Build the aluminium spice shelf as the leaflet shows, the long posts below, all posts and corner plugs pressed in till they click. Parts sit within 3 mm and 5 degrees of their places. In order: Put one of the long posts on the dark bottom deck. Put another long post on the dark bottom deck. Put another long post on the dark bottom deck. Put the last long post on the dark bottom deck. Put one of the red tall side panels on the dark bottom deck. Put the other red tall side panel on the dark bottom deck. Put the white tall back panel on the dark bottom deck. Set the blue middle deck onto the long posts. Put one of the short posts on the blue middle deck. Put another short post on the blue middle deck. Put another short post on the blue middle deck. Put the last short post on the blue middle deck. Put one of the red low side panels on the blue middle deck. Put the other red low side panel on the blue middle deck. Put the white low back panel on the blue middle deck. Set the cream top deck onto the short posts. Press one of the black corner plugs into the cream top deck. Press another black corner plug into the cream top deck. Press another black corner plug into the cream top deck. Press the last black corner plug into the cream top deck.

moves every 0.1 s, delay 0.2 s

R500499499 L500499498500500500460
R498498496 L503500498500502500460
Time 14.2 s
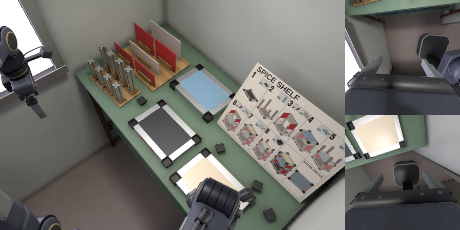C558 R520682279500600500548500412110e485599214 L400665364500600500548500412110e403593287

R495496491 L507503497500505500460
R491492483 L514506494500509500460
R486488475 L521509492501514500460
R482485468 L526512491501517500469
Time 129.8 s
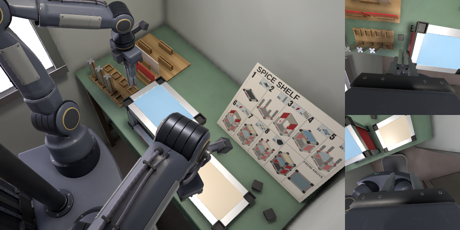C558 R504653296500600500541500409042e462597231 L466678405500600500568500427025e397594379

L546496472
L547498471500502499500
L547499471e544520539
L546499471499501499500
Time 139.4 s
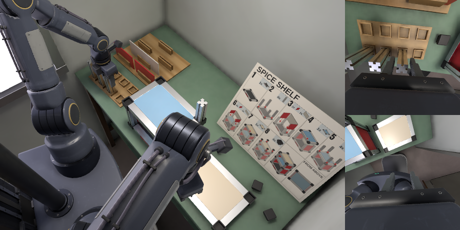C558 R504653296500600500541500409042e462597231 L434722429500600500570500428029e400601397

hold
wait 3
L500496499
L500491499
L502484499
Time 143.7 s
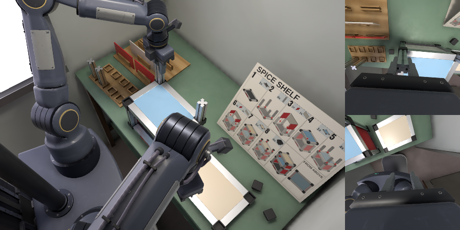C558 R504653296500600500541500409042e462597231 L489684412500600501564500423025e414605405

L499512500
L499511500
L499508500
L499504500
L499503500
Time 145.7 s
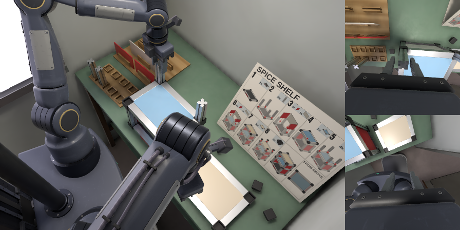C558 R504653296499600500541500409042e462598231 L488677412500600500564500423042e411603402

L462496515
L458510516500498500500
L457521516
L459526516
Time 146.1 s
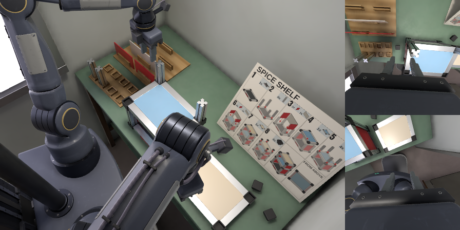C558 R504653296499600500541500409042e462597231 L475671418500600500565500424042e402597390

L459529516500499501500
L460529516500498501500
L459529516
L459529516500499500500
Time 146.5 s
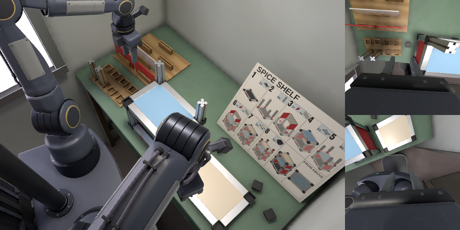C558 R504653296499600500541500409042e462597231 L458683425500600500566500425042e399594382

L459529516500499500500
L460528516500499500500
L460528515500498500500
L461528515
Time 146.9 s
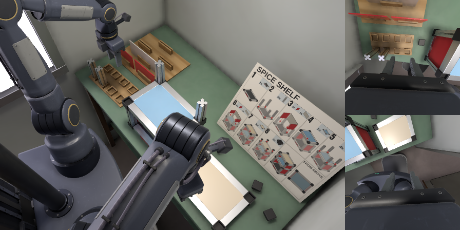C558 R504653296499600500541500409042e462597231 L441696432500600499568500426042e399594382

L467524513501499500500
L474519511
L483511506
L491505503
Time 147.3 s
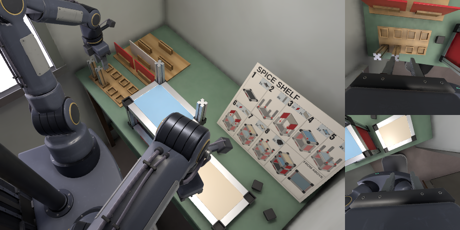C558 R504653296500600500541500409042e462597231 L426707439501600500569499428042e399596387

hold
L499500500
hold
hold
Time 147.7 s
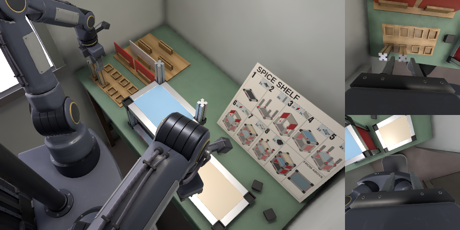C558 R504653296500600500541500409042e462597231 L423709440500600500569500428042e399597388

hold
L500506499500499500500
L500514499
L500522499
L500526499
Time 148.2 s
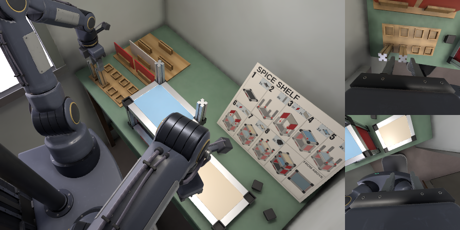C558 R504653296500600500541500409042e462597231 L423712440500600500570500428042e399598391

L500523499
L500516499e496508514
L500507499
L499502499
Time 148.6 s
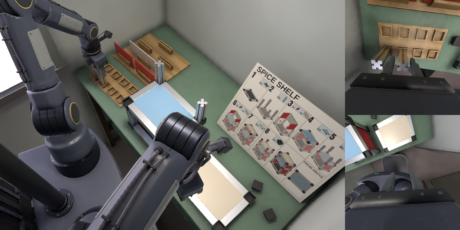C558 R504653296500600500541500409042e462597231 L423722440500600500570500428042e398602398

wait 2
L500499499500500500460
L500499499500500500460
L500499499500500500460
hold
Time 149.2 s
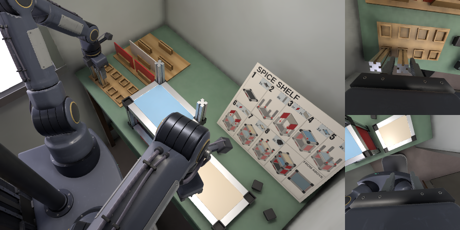C558 R504653296500600500541500409042e462597231 L423722440500600500570500428042e398602399

L499499500500500500473
hold
hold
hold
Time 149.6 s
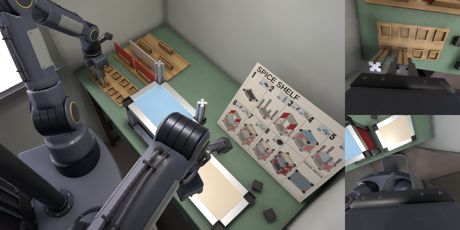C558 R504653296500600500541500409042e462597231 L423722440500600500570500428025e398602399

L500498499
L500493499
L500487498
L503478495
L507471490
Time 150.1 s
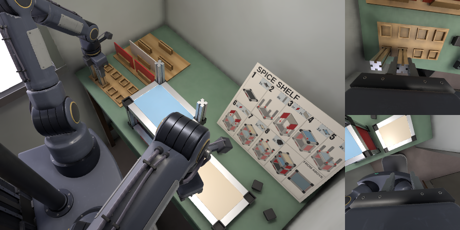C558 R504653296500600500541500409042e462597231 L423720440500600500570500428025e398601397

L515468481
L521468472
L525468467500501500500
L526469466
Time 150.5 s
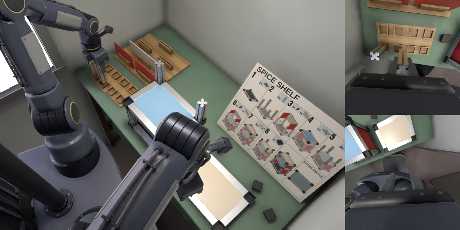C558 R504653296500600500541500409042e462597231 L429707433500600500570500428025e399595383

L526469466
L526469465499501500500
L527469465
L528469465e496498471
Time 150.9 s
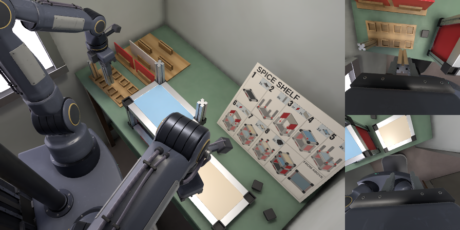C558 R504653296500600500541500409042e462597231 L440694418500600500569500427025e399591368

L527469465500501500500
L527470465
L528473464
L529478463499501499500
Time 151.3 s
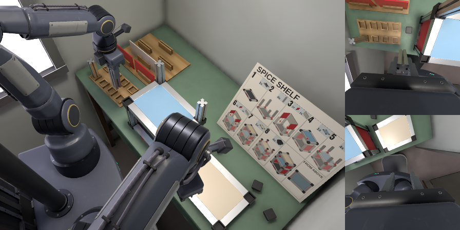C558 R504653296500600500541500409042e462597231 L451681403499600501568501427025e396591357

L531487462e500500504
L532494460499501500500e504499513
L531498461e507499521
L530499463e509500533
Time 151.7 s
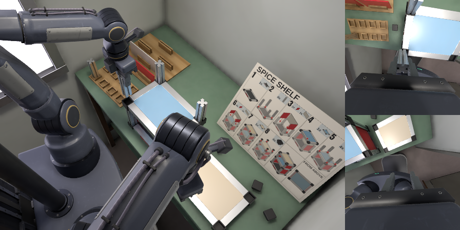C558 R504653296500600500541500409042e462597231 L464675387499600500567501426025e396591358

L527500467499501499500e513500530
L524499471e518498502
L522499473e522496475
L524499470500501499500
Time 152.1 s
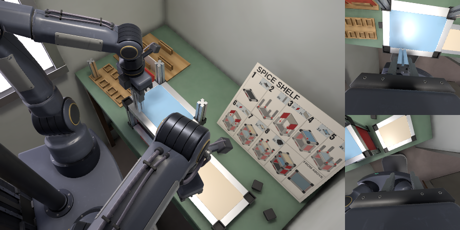C558 R504653296500600500541500409042e462597231 L476675371499600500566501425025e402591365

L529499464
L532500459
L532501459500501499500
L527503465
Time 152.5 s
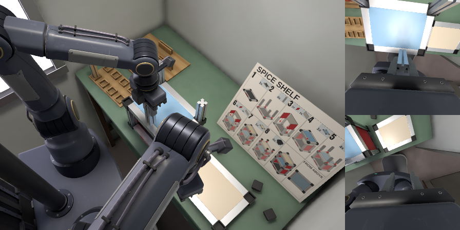C558 R504653296500600500541500409042e462597231 L486675358499600500565501424025e414590348

L520505475499501499500e519505483
L512506485e513503492
L505505494
L500503499
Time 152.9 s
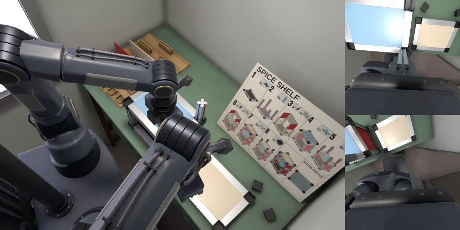C558 R504653296500600500541500409042e462597231 L496677346500600500564500423025e422592339

hold
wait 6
L498499501
hold
hold
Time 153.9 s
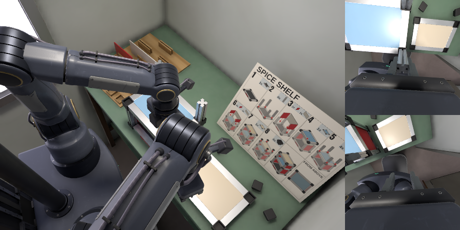C558 R504653296499600500541501409042e462597231 L496678346500600500564500423025e423592339

hold
L499503501
L499507501
L499510501
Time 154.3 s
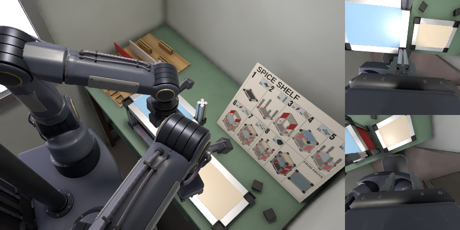C558 R504653296499600500541501409042e462597231 L496679346500600500564500423025e423592339

L499511500
L498511500
L499511501
L499505501
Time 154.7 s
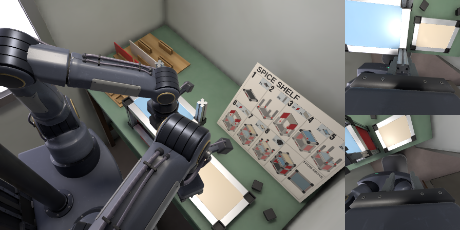C558 R504653296499600500541501409042e462597231 L496684346500600500564500423025e425593338

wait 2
L499506502
L499508502
L499511502
L499513502
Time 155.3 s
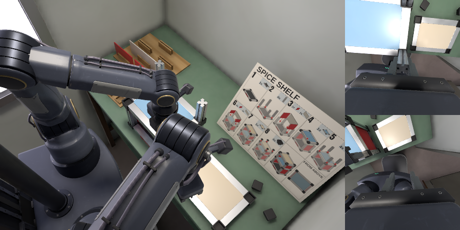C558 R504653296500600500541501409042e462597231 L496684346500600500564500423025e425593337

hold
hold
L499509502
L499505502
hold
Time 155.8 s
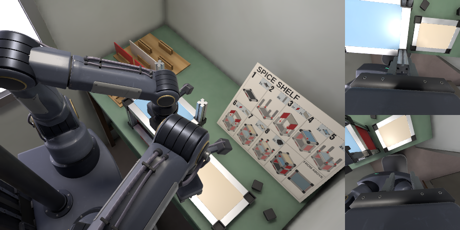C558 R504653296500600500541501409042e462597231 L496684346500600500564500423025e425593337

hold
hold
L499505502500500500517
hold
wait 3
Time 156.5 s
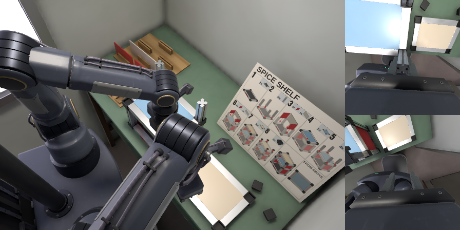C558 R504653296500600500541501409042e462597231 L496684346500600500564500423025e425593337

hold
L498497500
L499491500
L499483500e493497506
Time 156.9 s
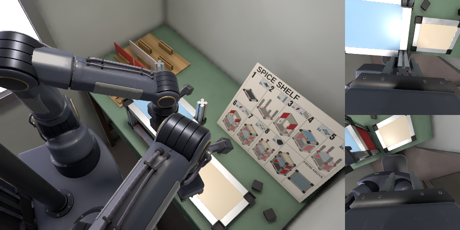C558 R504653296499600500541501409042e462597231 L496685346500600500564500423042e425593337

L497471503e488496511
L492465508e483495514
L484470518e478494520
L475481529500499500500e474494528
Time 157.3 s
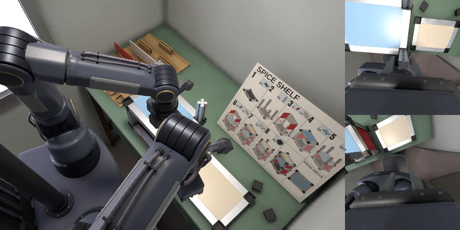C558 R504653296499600500541501409042e462597231 L495676347500600500564500423042e420592341

L469496537e472496534
L466507541e472498538
L464514543501499501500e471501544
L466516541e471505546
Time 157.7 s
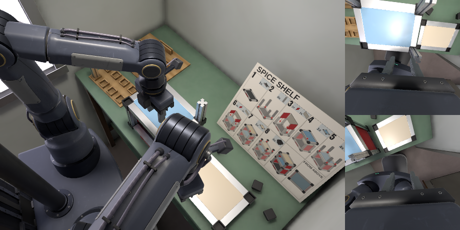C558 R504653296499600500541501409042e462597231 L485671360500600499565499424042e408590355

L469517536e475505530
L472515532500499500500e483502499
L472513531e489499480
L470514535501499500500e493499479
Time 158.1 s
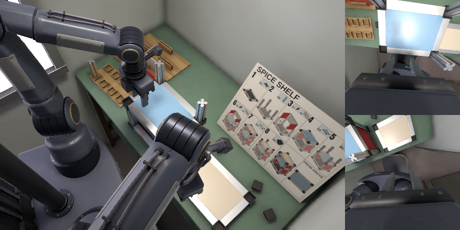C558 R504653296499600500541501409042e462597231 L472678376500600499566500424042e398591367

L466517541e497499484
L464518542e500500490
L464518542501499500500e503500497
L465517542e505500504
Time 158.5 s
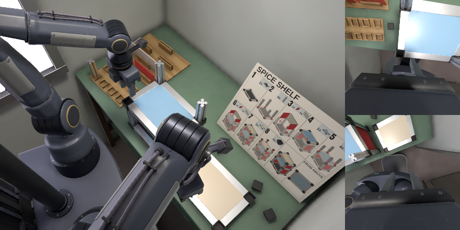C558 R504653296499600500541501409042e462597231 L459684392500600499567499425042e396591360

L466517542501499501500e506500511
L466517542e506500517
L466517542501499500500e506501521
L465517542
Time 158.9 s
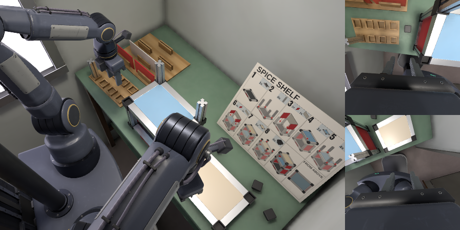C558 R504653296499600500541501409042e462597231 L445692410500600499567500426042e399591364

L466517541501499500500
L466517542
L466517542500499500500
L466517542
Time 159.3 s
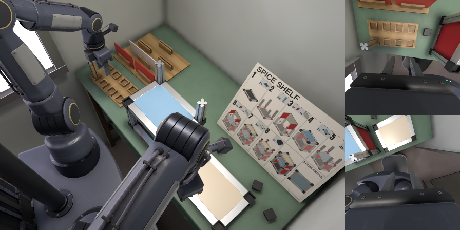C558 R504653296499600500541501409042e462597231 L430699428500600500568500427042e400593376

L467517540501499501500
L472514534
L478510526501499500500
L487506515
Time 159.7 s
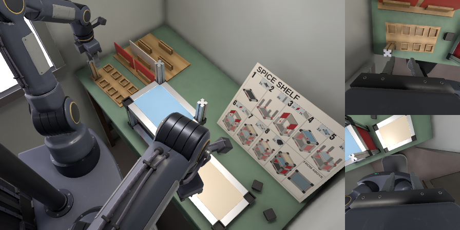C558 R504653296500600500541500409042e462597231 L417707445500600499569500428042e399597390

L494503507
L498500503
hold
L500499499
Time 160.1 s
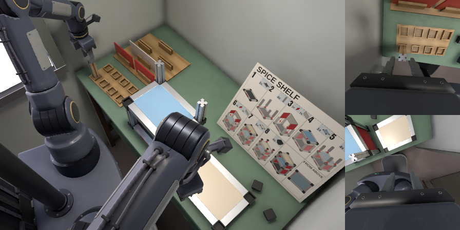C558 R504653296500600500541500409042e462597231 L412709451500600500570500428042e398599394

hold
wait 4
L500499498
L501499498
hold
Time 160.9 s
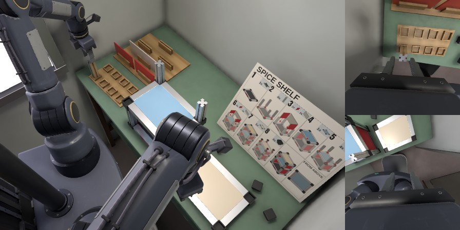C558 R504653296500600500541500409042e462597231 L412709451500600500570500428042e398599393

hold
hold
L500506499
L501514499
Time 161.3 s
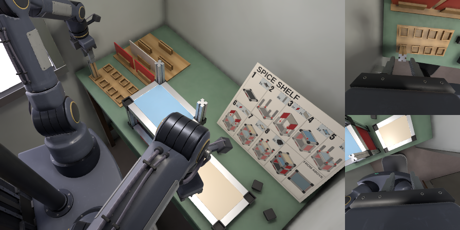C558 R504653296500600500541500409042e462597231 L412709451500600500570500428042e398599393

L501522499
L500526500
L500523500
L500516499
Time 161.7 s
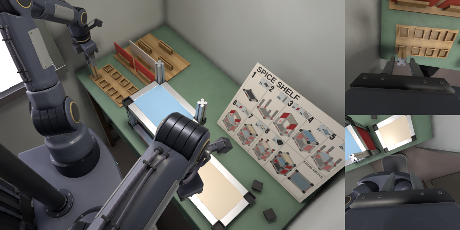C558 R504653296500600500541500409042e462597231 L413717451500600500570500428042e398602399

L500507499
hold
L500500499
hold
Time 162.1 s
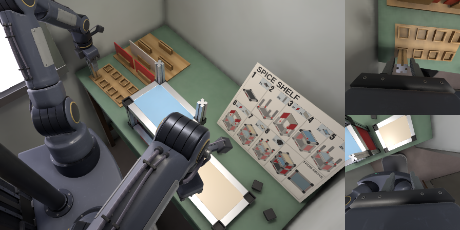C558 R504653296500600500541500409042e462597231 L413722451500600500570500428042e397604402

L500499499500499500460
L500499500500499500460
L499499500501500500460
L499499499501500500460
L499499499500500500500
L500499499
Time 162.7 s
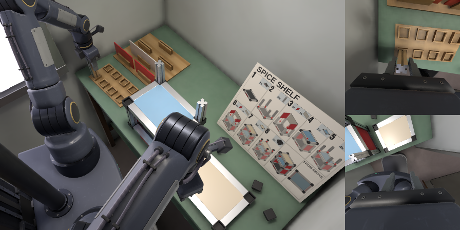C558 R504653296500600500541500409042e462597231 L413722451500600500570500429025e397604402

Le496501500
hold
L499498499
L500493500
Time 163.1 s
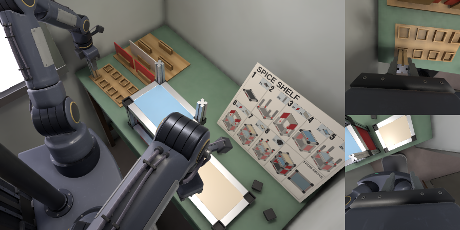C558 R504653296500600500541500409042e462597231 L413722451500600500570500429025e396604402

L500487499
L503478494
L508472487
L517469477500501500500
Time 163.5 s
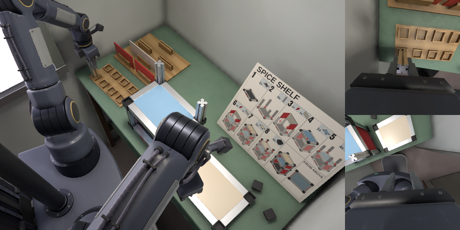C558 R504653296500600500541500409042e462597231 L413719451500600500570500429025e397602398

L523471469
L527472464500501500500
L529472462500502500500
L529472462
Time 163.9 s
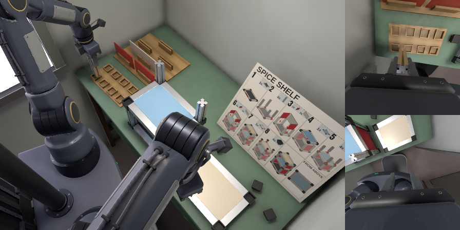C558 R504653296500600500541500409042e462597231 L420706440500600501569501428025e399595383

L529472461499501500500
L529474462499501500500
L529473462499502499500e498496466
L529473462e498498468
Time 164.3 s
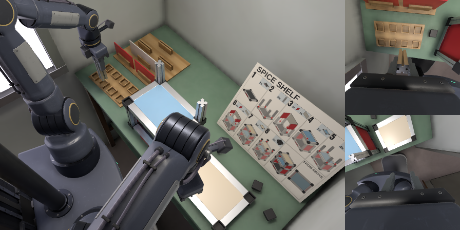C558 R504653296500600500541500409042e462597231 L433695424499600501568501427025e399591367

L529473462
L529474462500501500500
L529474462500502500500
L530478461
